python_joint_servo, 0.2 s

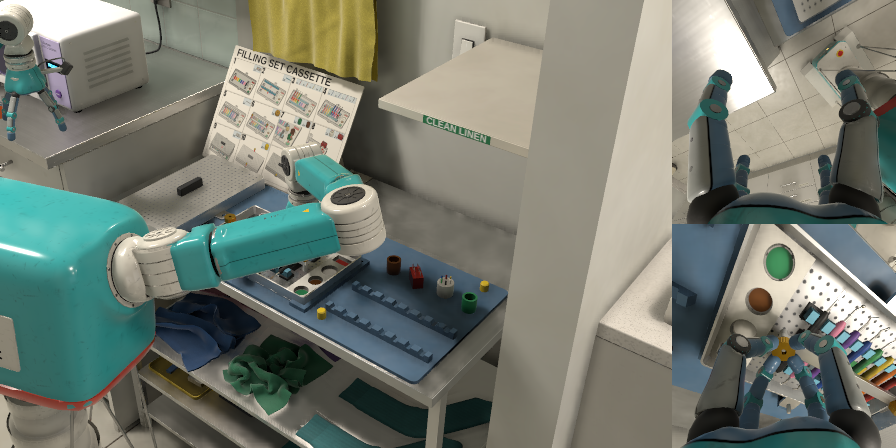R joints 86 89 -78 116 -80 80 167, 426 -369 808, 1 0 -100, 52 85 1, 18, tips 0 -17 122, 17 0 122, 0 14 122, -15 0 122. L joints 100 69 -50 106 -65 114 -22, 410 249 1010, 0 0 -100, 0 -100 0, 126, tips 0 73 123, 73 0 123, 0 -73 123, -73 0 123. Torso joints 266. Base. Camera -861 -922 1789, 78 29 -55, 35 -94 0
right.servo_j([1.507, 1.555, -1.363, 2.027, -1.405, 1.402, 2.915])
right.gripper.move(0.018)
right.move_thumb(0.000, -0.017, 0.122)
right.move_index(0.017, 0.000, 0.122)
right.move_middle(0.000, 0.014, 0.122)
right.move_ring(-0.015, 0.000, 0.122)
left.servo_j([1.752, 1.200, -0.880, 1.856, -1.136, 1.986, -0.383])
left.gripper.move(0.126)
left.move_thumb(0.000, 0.073, 0.123)
left.move_index(0.073, 0.000, 0.123)
left.move_middle(0.000, -0.073, 0.123)
left.move_ring(-0.073, 0.000, 0.123)
torso.move(0.266)
base.move(0.000, 0.000, 0.000)

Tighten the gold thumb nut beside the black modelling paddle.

right.servo_j([1.508, 1.555, -1.363, 2.030, -1.405, 1.409, 2.949])
right.gripper.move(0.003)
right.move_thumb(0.000, -0.005, 0.116)
right.move_index(-0.001, 0.000, 0.112)
right.move_middle(0.001, -0.002, 0.113)
right.move_ring(0.001, 0.000, 0.113)
left.servo_j([1.751, 1.201, -0.879, 1.857, -1.135, 1.985, -0.382])
